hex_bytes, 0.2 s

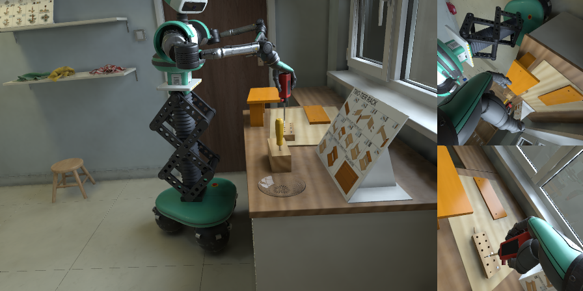R 265 313 1483, 0 100 0, 89 0 46, 33, tips -3 21 122, 22 65 124, 5 72 125, -12 78 121, -27 68 109. L 288 201 2091, 50 44 -74, 81 -54 22, 88, tips 15 5 124, 24 -98 125, 6 -98 125, -10 -40 66, -21 -39 60. Base. Camera 1291, -3 36 93, 100 9 0

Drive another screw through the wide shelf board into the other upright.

83F81D6C7800800800D04800800800800800800800800800800800800800800800800800800800800800158800800800800800800800800800800800800800800800800800800
